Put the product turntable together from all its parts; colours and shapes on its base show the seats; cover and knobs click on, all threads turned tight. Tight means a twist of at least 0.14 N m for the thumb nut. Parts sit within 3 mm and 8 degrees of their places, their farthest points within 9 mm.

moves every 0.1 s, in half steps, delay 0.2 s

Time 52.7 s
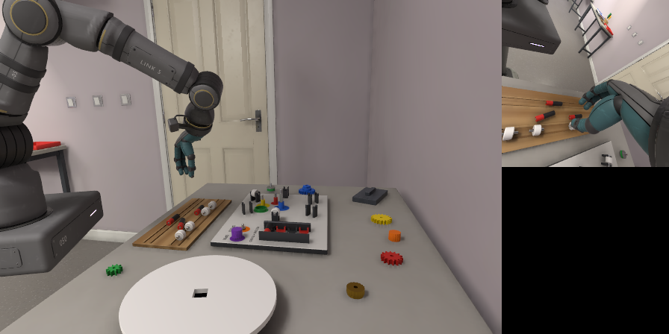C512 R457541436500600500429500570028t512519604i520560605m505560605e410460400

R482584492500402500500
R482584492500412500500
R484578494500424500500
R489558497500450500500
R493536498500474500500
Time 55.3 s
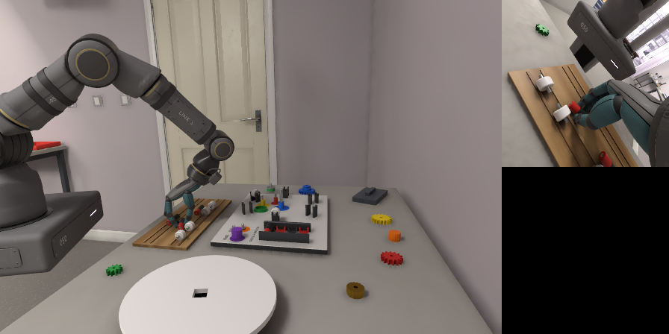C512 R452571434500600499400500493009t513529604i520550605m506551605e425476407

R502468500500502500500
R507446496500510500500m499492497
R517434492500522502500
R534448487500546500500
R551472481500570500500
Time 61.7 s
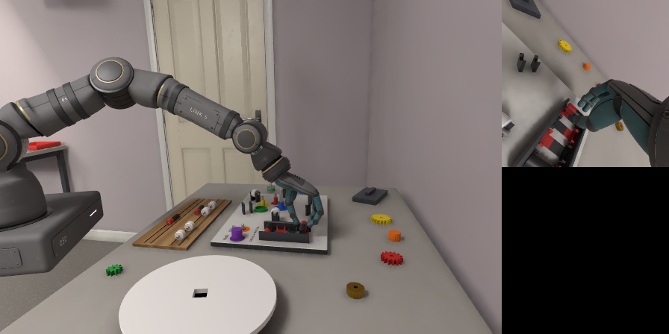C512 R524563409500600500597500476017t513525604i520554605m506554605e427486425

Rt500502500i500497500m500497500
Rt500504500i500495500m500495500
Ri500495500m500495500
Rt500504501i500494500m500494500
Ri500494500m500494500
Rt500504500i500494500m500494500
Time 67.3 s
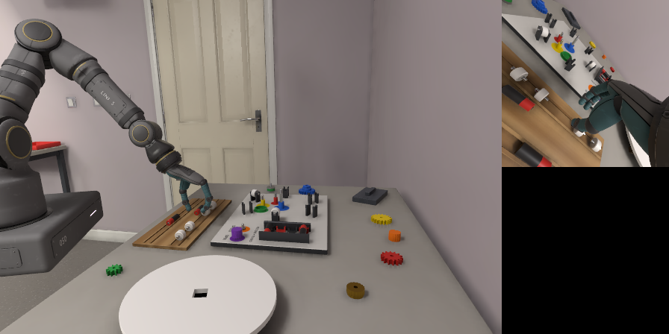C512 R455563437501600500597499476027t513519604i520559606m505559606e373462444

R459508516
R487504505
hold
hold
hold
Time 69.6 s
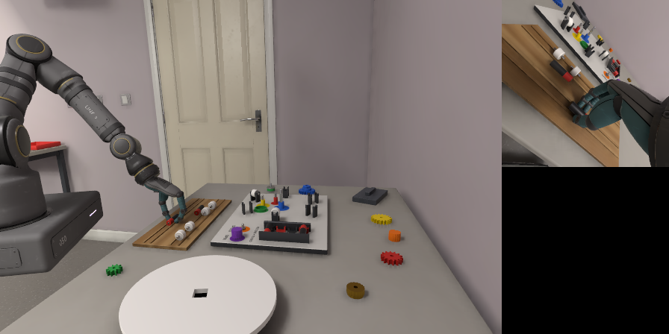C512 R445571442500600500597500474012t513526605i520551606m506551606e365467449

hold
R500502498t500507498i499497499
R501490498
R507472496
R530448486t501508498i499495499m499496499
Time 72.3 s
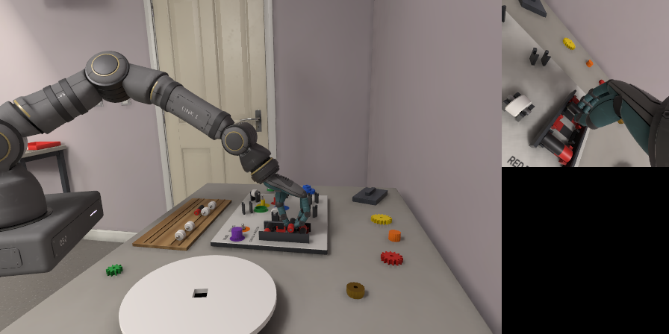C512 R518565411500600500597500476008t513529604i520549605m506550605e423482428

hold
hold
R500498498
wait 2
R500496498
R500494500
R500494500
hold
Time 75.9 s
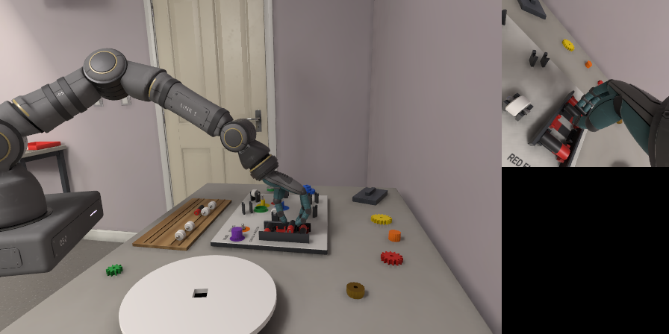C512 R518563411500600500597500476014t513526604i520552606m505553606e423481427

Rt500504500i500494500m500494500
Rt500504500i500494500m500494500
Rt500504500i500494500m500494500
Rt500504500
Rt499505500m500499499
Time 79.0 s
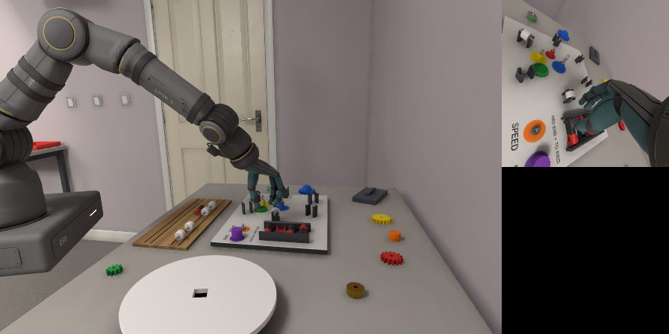C512 R501556423500600499581501559027t513519605i520559605m505559605e417466402

R437500546502406501500
R437502546502406501500
R437500546500404502500
R439500546500404502500
R439500546500406502500
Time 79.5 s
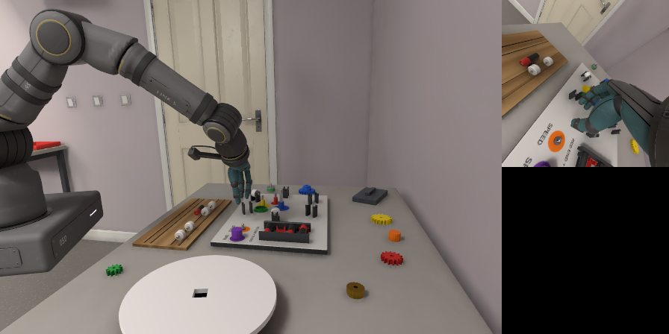C512 R487556434501600500518500598028t513519605i520559605m505559605e419468398

R439500546500406502500
R437502546500406502500
R437502546500406502500e518524541
R439506546500408502500
R439514546500408500500
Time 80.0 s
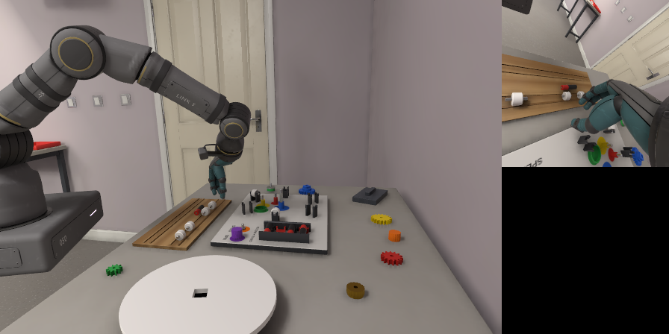C512 R473556445500600500444500583028t513519605i520559605m505559605e424474403

R439522546500410500500
R444528541500416500500
R453530536500428502500
R470528522500454500500
R484522512500476500500
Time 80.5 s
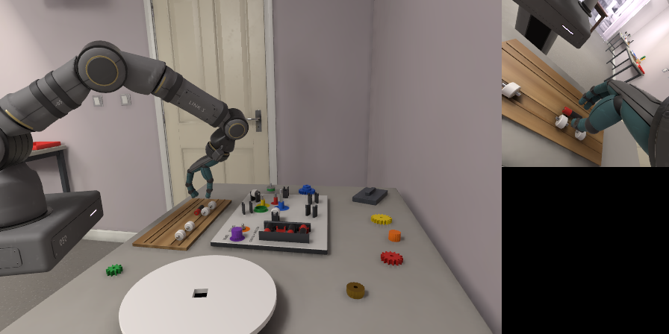C512 R460561456500600500404500528028t513519605i520559606m505559605e426480414

R494514501
R500508500
hold
hold
R500500498
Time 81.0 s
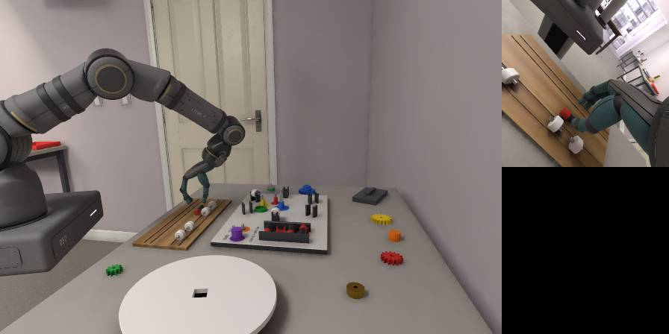C512 R458565457500600500402500517028t513519605i520559606m505559605e427482417

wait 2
R500498498
hold
R501506498t500505500i500495500m500496501
R504520499
R504528501500502500500m500495500
R502526500t500504499i500498499m500498499
R500518500t501509498i499495499m500496498
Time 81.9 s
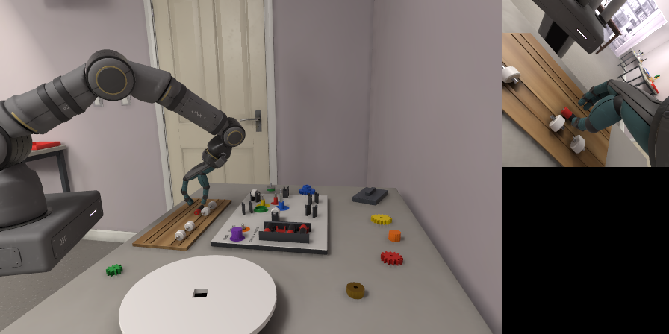C512 R458567457500600500402500518020t513523605i520555606m505556606e428484417

R498512499t500501500i500499500m500499500
R498508500
R498506499t499496501
R500504498i500501500
R500502498t500498500i500501500
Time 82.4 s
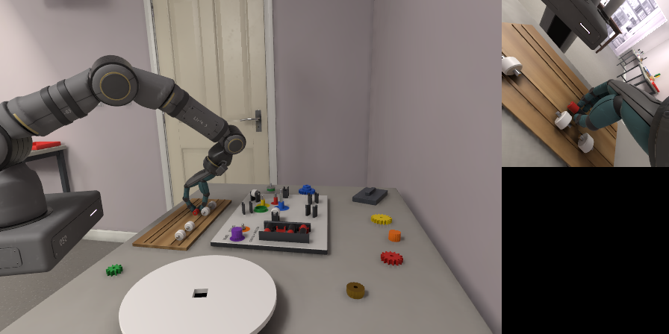C512 R458571458500600500402500518014t513526604i520553605m505554605e429485417

hold
Rt500504500i500495500m500495500
Rt500503500i500495500
Ri500495500m500495500
Ri500499499m500499499
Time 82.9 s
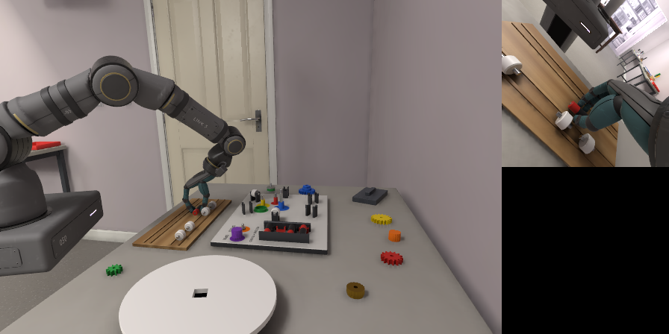C512 R458571457500600500402500518012t513527604i520552605m505552605e429485417

Rt501509497i499496498m500496498
Rt502516494i499494497m500494496
Rt502517494i498492498m499492497
hold
Rm499492497
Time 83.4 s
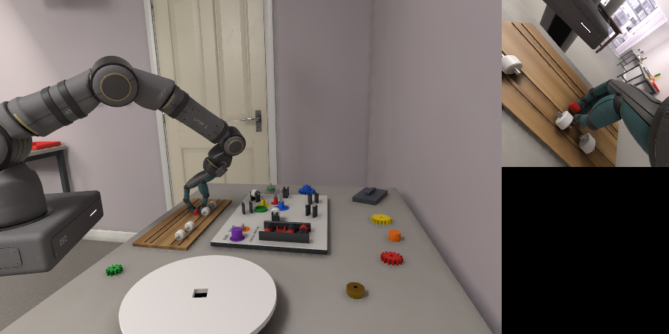C512 R458571457500600500402500518009t513529604i520550605m506551605e429485417

Ri499492497
hold
hold
R500486500
R501468498
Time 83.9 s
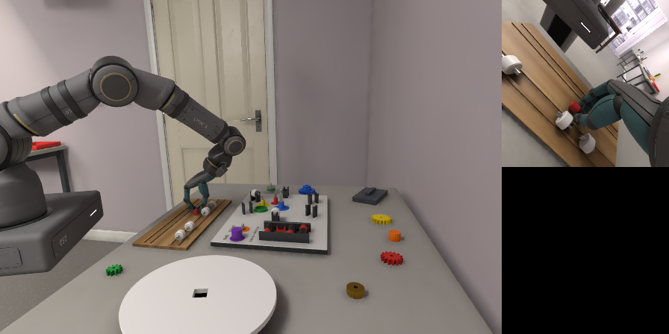C512 R458571458500600500402500518009t513529604i520550605m505550605e429485417

R505440495500510500500
R513424486500522500500
R529436474500548500500
R542462463500570500500
R552486454500588500500
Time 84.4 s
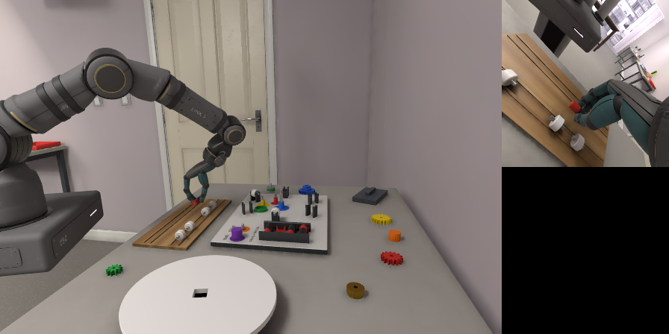C512 R459560456500600500404500527009t513529604i520550605m505550605e426479413

R556494451500596500500e487474456
R558498451500598500500
R558498451500598500500
R556500451500596500500
R555500449500598500500
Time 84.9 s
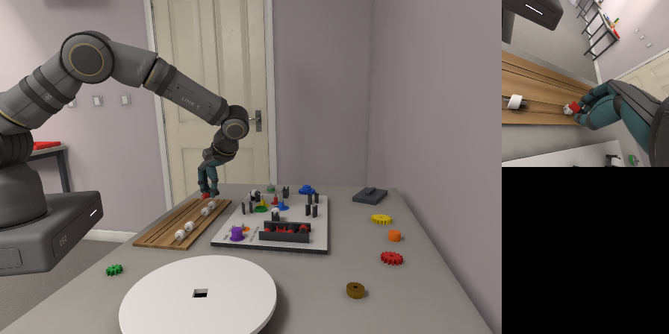C512 R472557446500600500446500584009t513529604i520550605m505550605e423473403

R556500451500598500500
R558498451500598498500
R558498451500596498500
R558498451500596498500
R556500451500596500500t500516494
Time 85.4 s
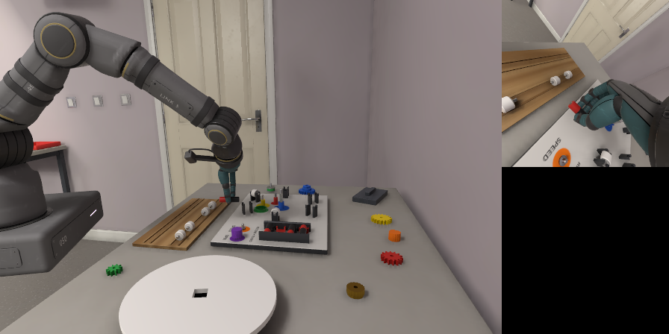C512 R485557435500600500522500598009t513529604i520550605m505550605e417467398

R556500451500598498500
R556500451500598498500
R556502453498596499500
R556508453498596500500
R557516455498596500500
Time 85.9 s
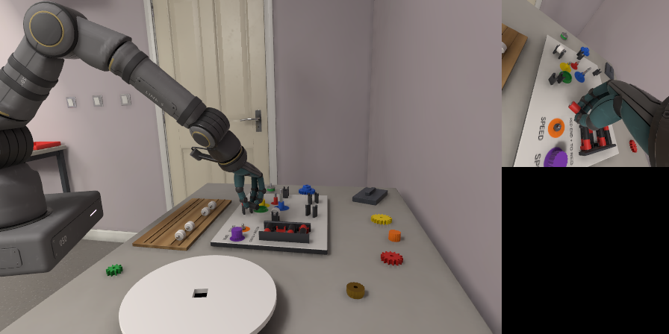C512 R498558423499600500585500553009t512529604i520550605m505550605e415464403

R553520458500590498500
R549520465497578497500
R534516477497552497500
R520514489498528499500
R507510496
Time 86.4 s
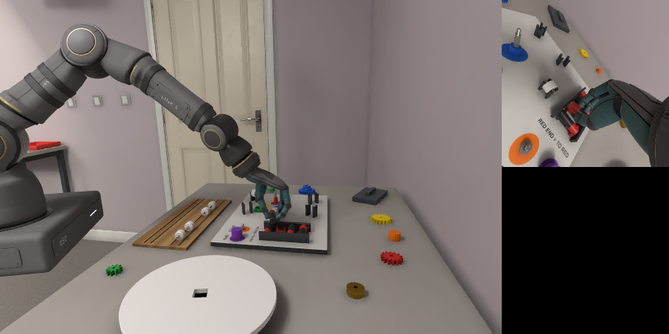C512 R510562413500600501599501484009t512529604i520550605m505550605e418474426

R502508500498504500500
hold
hold
hold
R500500498
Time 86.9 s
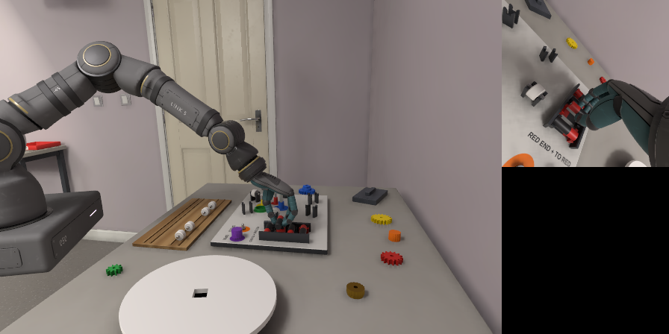C512 R512564412500600500597500476009t512529604i520550605m505550605e419477429

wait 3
R500500500498502500500t502515494m500492496
R500502502498506500500
R500504502498506500500
R500506500
R500508498
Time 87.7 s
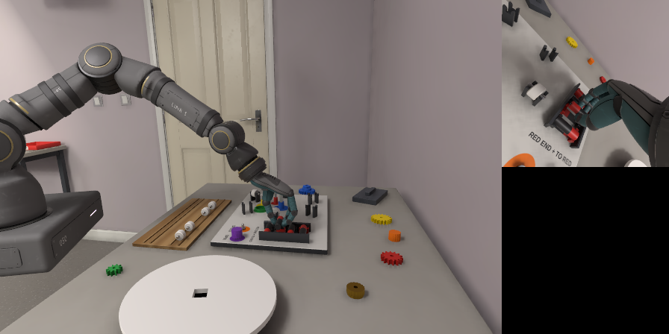C512 R511564412500600499597500474009t512529604i520550605m505550605e419479431

R500510498
R500510498
R500510500
hold
hold
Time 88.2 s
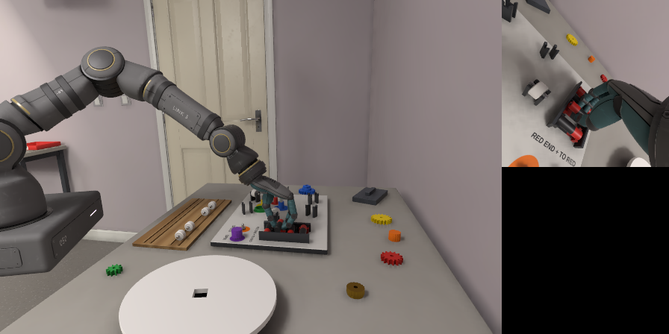C512 R511566412500600498596500473009t512529604i520550605m505550605e420480432

hold
R500500498t501508498i499496499m500496499
R500498498t500501500i500500501m500499500
Rt500499500i500501500m500501500
R500496500t500499500i500501500m500502500
R500492498502498500500t500498499i500502499m500502499
R500486498502496500500t500498500
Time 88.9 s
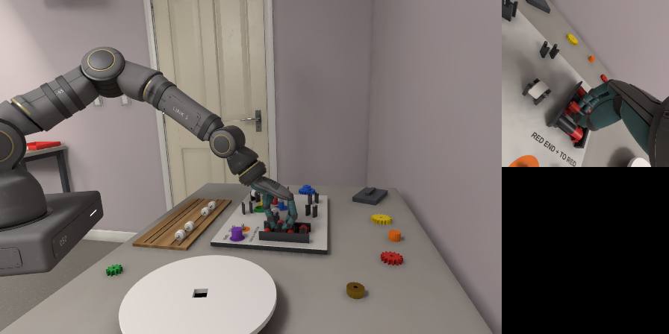C512 R511566412500600499596500473012t512527604i520551606m505552605e420480432

R499482496502494500500i500502500m500501500e497490495
R500482498i500502500m500502500e497490495
Ri500502500e497492495
R501494498502498500500t501499500
hold
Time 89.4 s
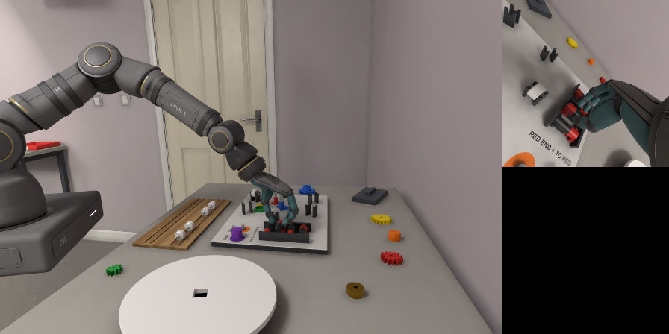C512 R511563412500600499597500476017t512525604i520554605m505554605e419477430

Rt500501500i500498500m500498500
Rt500504500i500496500m500496500
hold
Ri500496500m500496500
Rt500503500i500496500m500496500
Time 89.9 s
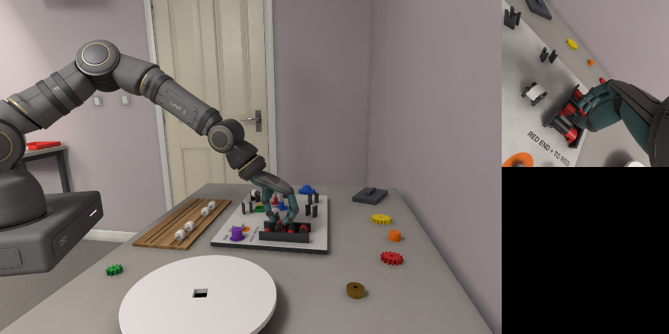C512 R511563412500600500597500477012t513527604i520552605m505552605e419477429

Ri500496500m500496500
Rt500503500i500495500m500496500
Ri500495500m500496500
Rt500503500i500495500m500496500
Rt500503501i500496500m500496501
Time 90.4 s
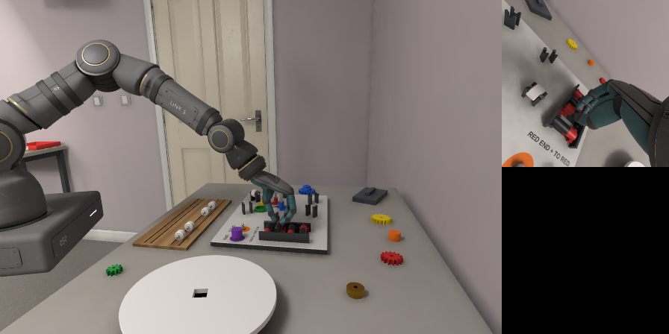C512 R511563412500600500597500477003t513530604i520546605m505546605e419477429

hold
R500504500t500504500m500498500
R500510500t500502499i499498499m500498499
R498514500t500508497i499496498m499496497
R498516500t501513495i498493497m499494497
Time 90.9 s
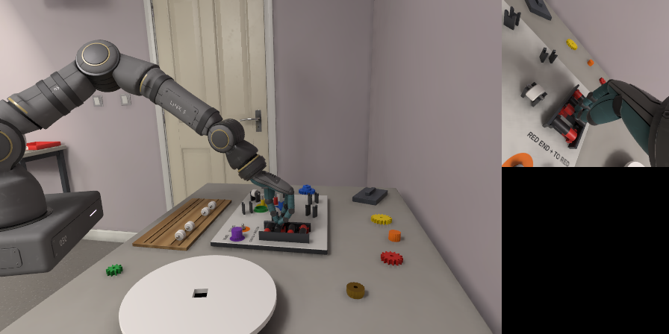C512 R512563412500600500597500477000t513534605i520542605m505542605e419477429

R498518500t501512496i498494498
R498520499t501508497i499496499m500496499
R500522498t501506498i499497499m500497499
R500526498
R498528499
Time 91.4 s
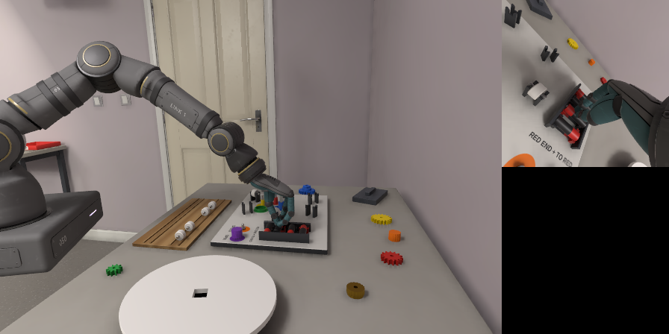C512 R512565412501600500597499477000t512535604i520540605m505541604e420477428

R496530499
hold
hold
R496510499
R496496499t501502499i500501500m500498499
R496484499t501496500i501508501m500504500
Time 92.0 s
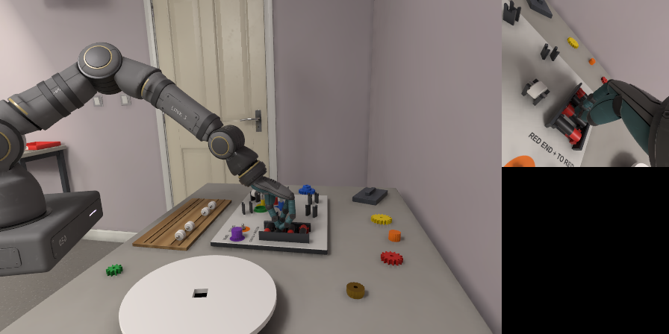C512 R512566412501600500597499477000t512535604i520540605m505543605e420478428

R492470500t501493501i501511502m500508500
R477456499500498500500t501493500i501512501
R452452499500494500500t500499500i501507500m500502500e456448498
R415464498500488500500t500496500i500507499m500504500
R384482498500482500500t500491500i500510499m500509500
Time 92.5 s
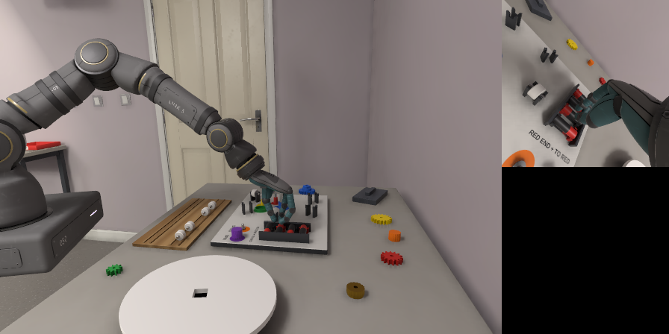C512 R509560412500600500598500478007t513529604i520548607m505550605e415472428

R370496499500480502500t500485500i500515499m500515500
R376500500500480502500t500486500i500514500m500514500
R407500500499486502500t500490500
R444500497498492500500
R475500498
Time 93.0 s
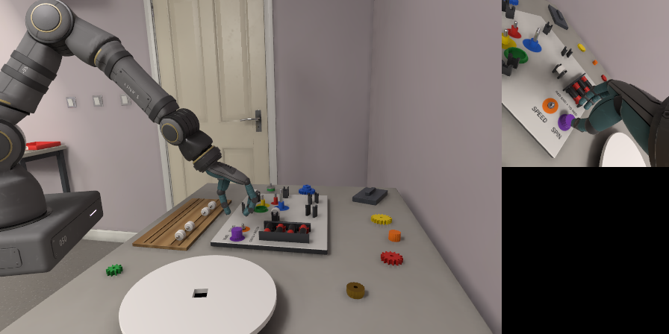C512 R483557412501600500600500491036t513515604i520564605m505564605e399455415

R493502498500498502500
hold
hold
R500500500
hold
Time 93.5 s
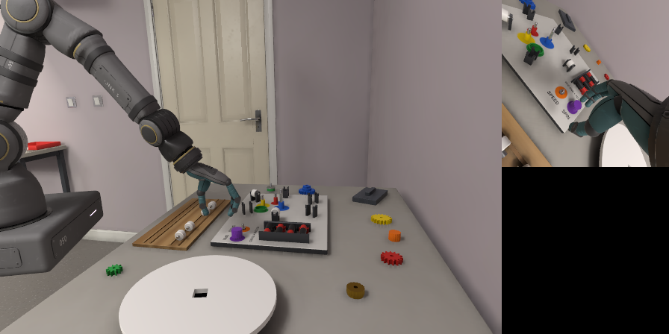C512 R478557412500600500600500494042t513512604i520566606m505567605e397454413

B501504499
B502510496
B504518493
B505526491
B507533489
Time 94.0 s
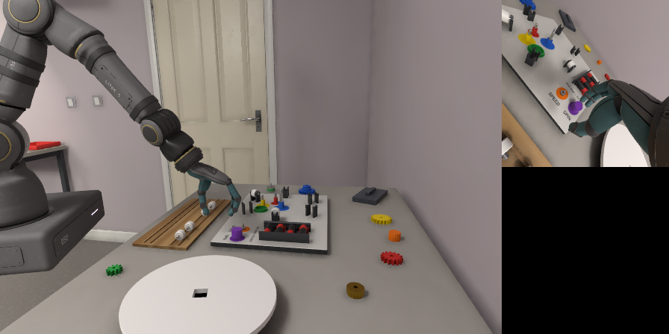C512 R479557415500600500600500493042t513512604i520566606m505567605e398454417

B508540486
B510546483
B511552481
B513556480
B514561478
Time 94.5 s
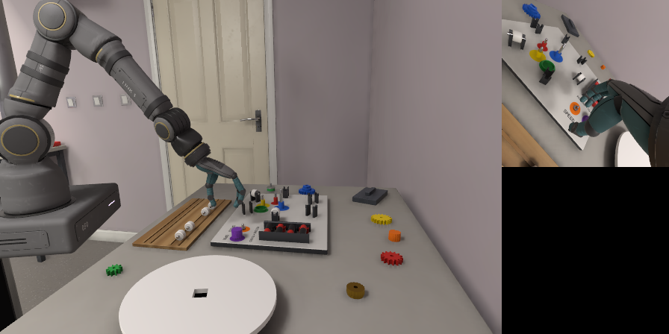C512 R482557430500600500599500488042t513512604i520566606m505567605e401454436

B515565476
B515568475
B515570475
B516572474
B516573474
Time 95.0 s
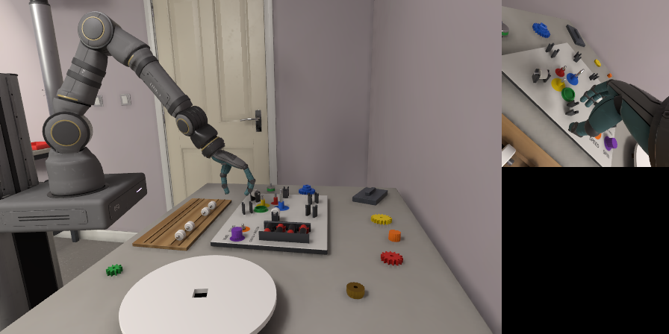C512 R488557454500600500598500479042t513512604i520566606m505567605e409454467

B516572474
B516571474
B516569475
B515566476
B514563477
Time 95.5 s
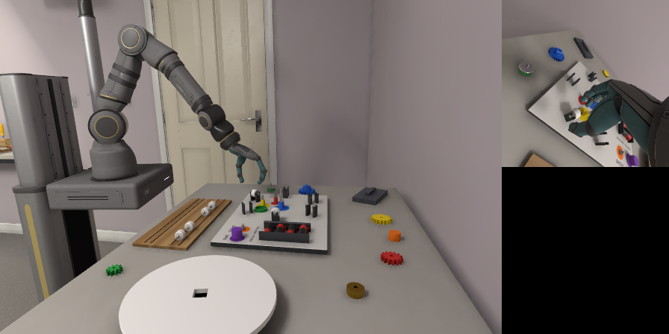C512 R498557480500600500595500470042t513512604i520566606m505567605e420454500

B513559479
B512554481
B510549482
B509543484
B508536487
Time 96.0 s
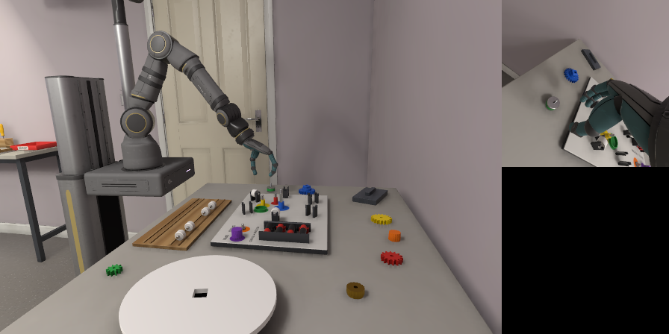C512 R508557500500600500593500463042t513512604i520566606m505567605e431454526

B506529490
B504522492
B503514495
B501506498
hold
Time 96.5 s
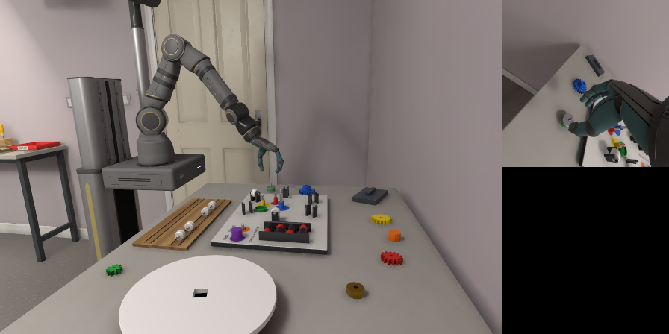C512 R513557509500600500591500459042t513512604i520566606m505567605e437454537

hold
hold
hold
hold
hold
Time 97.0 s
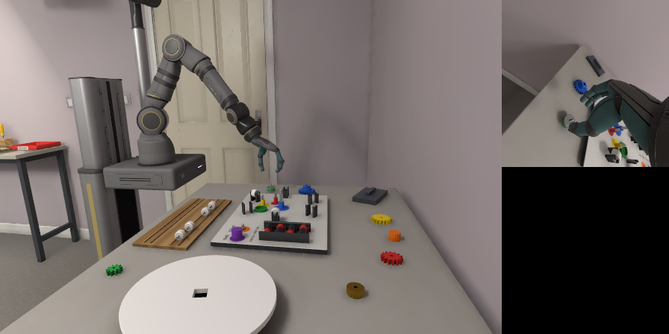C512 R513557509500600500591500459042t513512604i520566606m505567605e437454538

R500490498
R501484496
R500492492500502500500
R501510485500504500500
R500538482500506500500
R501554481
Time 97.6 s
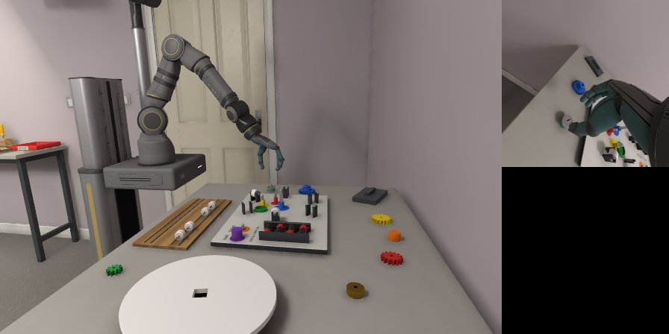C512 R513556508500600500591500459042t513512604i520566606m505567605e437454538

R501550487500504500500
R500532494
R500516498
hold
hold
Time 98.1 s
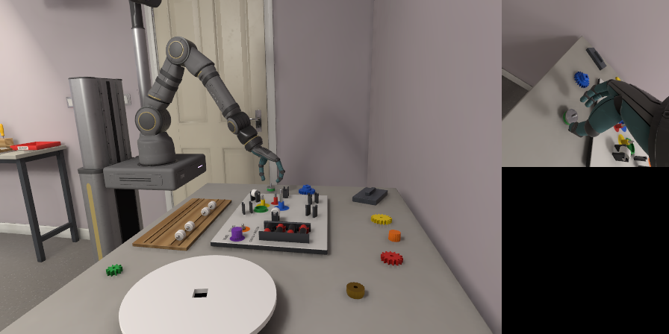C512 R513565505500600500590500456042t513512604i520566606m505567605e442457531

hold
R500510498t500503500i500498500m500498500
R500522498502500500500t500505500
R501528498t500503500i500498500m500498500
R502526500t500503500i500498500
R500520500t501508499i499494499m500495499
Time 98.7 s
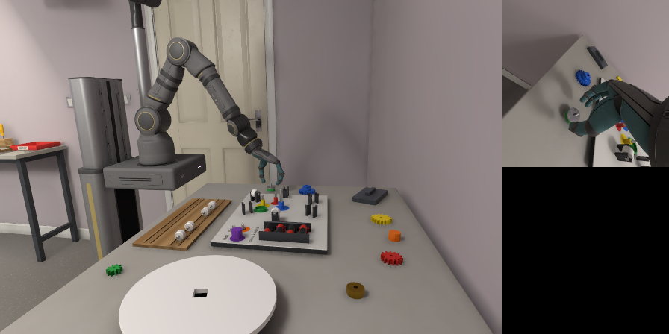C512 R513568505500600500590500456038t513515604i520565606m505565605e444458527

R500514500t500504500i500494500m500495500
Rt500504500i500494500m500495500
Rt499502500i500496500m500496500
Rt500503500i500494500m500495500
Rt500503500i500496500
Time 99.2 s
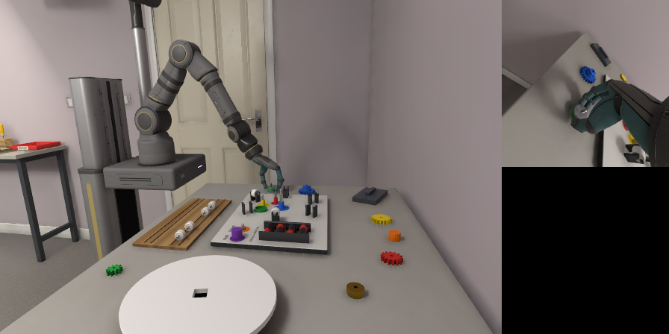C512 R513572505500600500590500456026t513520604i520558606m505560605e446460525

Rt500499500i500499500m500501500
Rt501508498i499497499m500498499
Rt501515496i499494498m500495498
Rt502519494i499491497m500492497
R500488498m500492497
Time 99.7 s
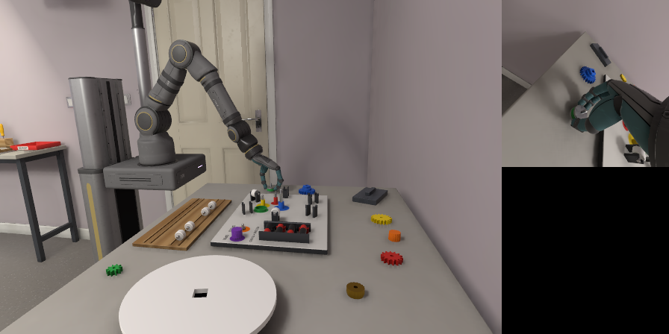C512 R513571505500600500590500456023t513521604i520556606m505557605e446460525

R499474494t501517495i499490497m499490497
R496444474500504500500
R489422447500508500500
R484420411500516500500m500491497
R477438382500520500500
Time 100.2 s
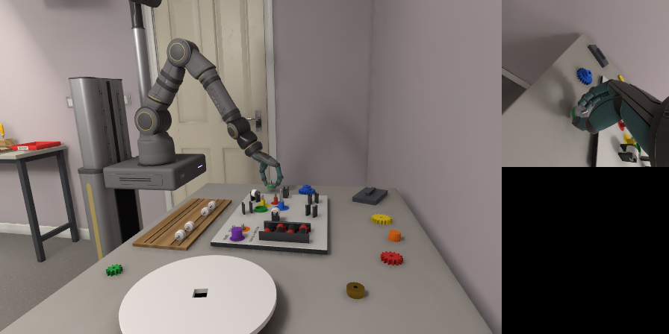C512 R512565502500600500589500455020t513523604i521555605m505556605e441456529

R474466362500522500500
R472486352500524500500
R472498354500524500500
R474504362500524500500
R478514386498520500500
